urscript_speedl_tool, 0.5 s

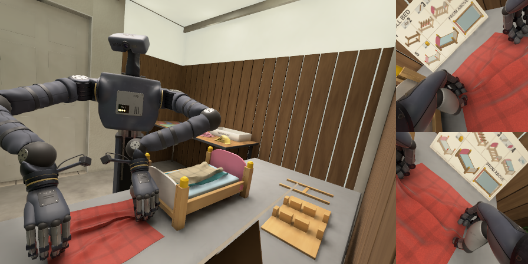R -291 374 378, 3 100 -3, 76 -4 -64, 32, tips 15 17 124, 21 62 124, 4 66 125, -13 63 122, -28 64 109. L -144 377 520, 3 100 -4, -57 5 82, 3, tips 17 -41 120, 21 -57 123, 4 -60 123, -13 -60 122, -28 -62 110. Base. Camera 390, 2 16 99, 99 -13 0

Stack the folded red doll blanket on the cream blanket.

speedl(in_tool([0.001, 0.010, 0.001, -0.06, 0.00, 0.00]), a=5) # right
rq_move(225) # right
set_thumb([0.001, 0.016, -0.002]) # right
set_index([0.000, -0.003, 0.000]) # right
set_middle([-0.001, -0.004, 0.000]) # right
set_ring([0.000, -0.003, 0.000]) # right
set_little([0.000, -0.002, 0.000]) # right
speedl(in_tool([0.000, -0.011, 0.001, 0.05, 0.00, 0.00]), a=5) # left
rq_move(237) # left
set_thumb([-0.002, 0.020, 0.010]) # left
set_index([0.001, -0.004, 0.003]) # left
set_middle([0.000, 0.000, 0.003]) # left
set_ring([0.000, 0.008, 0.000]) # left
set_little([0.000, 0.009, 0.000]) # left
set_base([0.000, 0.000, 0.000])
